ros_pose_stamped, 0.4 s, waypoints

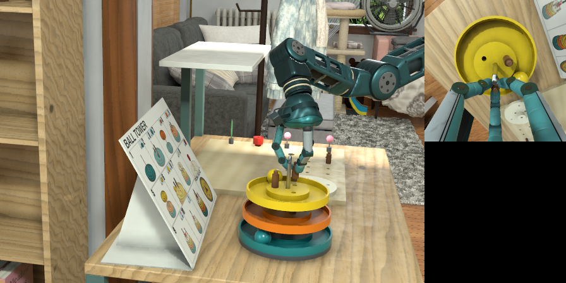R 496 410 175, -1 0 -100, 52 -86 0, 11, tips 0 -14 152, 12 7 152, -12 7 152. Base. Camera 431 1729 585, 18 -95 -27, -98 -20 3
pose: {position: {x: 0.4957, y: 0.4104, z: 0.1746}, orientation: {x: 0.963, y: 0.268, z: -0.004, w: 0.001}}
gripper: {position: 0.0111}
thumb: {thumb_x: 0.0000, thumb_y: -0.0136, thumb_z: 0.1520}
index: {index_x: 0.0124, index_y: 0.0071, index_z: 0.1521}
middle: {middle_x: -0.0118, middle_y: 0.0068, middle_z: 0.1525}
base: {forward: 0.0000, left: 0.0000, turn_left: 0.000}

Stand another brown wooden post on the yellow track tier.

pose: {position: {x: 0.4962, y: 0.4111, z: 0.1680}, orientation: {x: 0.964, y: 0.266, z: -0.003, w: 0.000}}
gripper: {position: 0.0000}
thumb: {thumb_x: 0.0000, thumb_y: -0.0059, thumb_z: 0.1481}
index: {index_x: 0.0019, index_y: 0.0010, index_z: 0.1462}
middle: {middle_x: -0.0005, middle_y: 0.0002, middle_z: 0.1464}
base: {forward: 0.0001, left: 0.0000, turn_left: 0.000}
